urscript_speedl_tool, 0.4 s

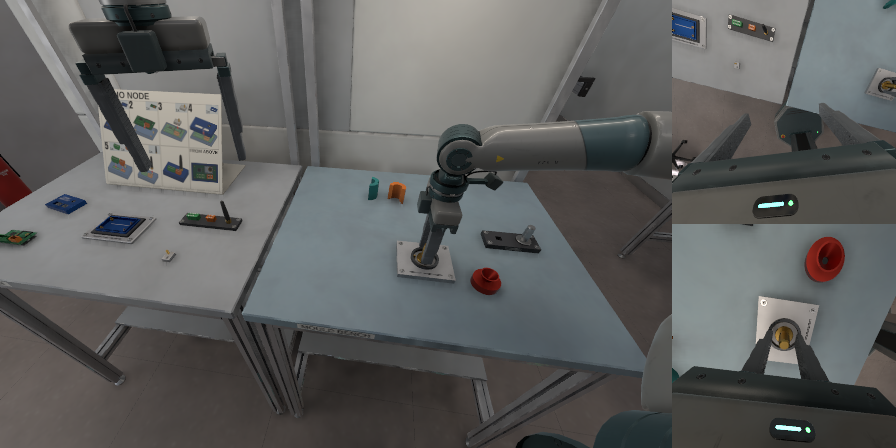R 215 477 437, 0 100 -1, -15 -1 -99, 42. L -217 197 376, 0 100 0, 97 0 25, 128. Camera 518, 0 67 74, 100 0 0

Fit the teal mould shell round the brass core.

speedl(in_tool([-0.019, -0.037, -0.118, 0.01, 0.00, 0.29]), a=5) # right
rq_move(171) # right
speedl(in_tool([-0.001, 0.000, 0.000, 0.00, 0.00, 0.00]), a=5) # left
rq_move(0) # left
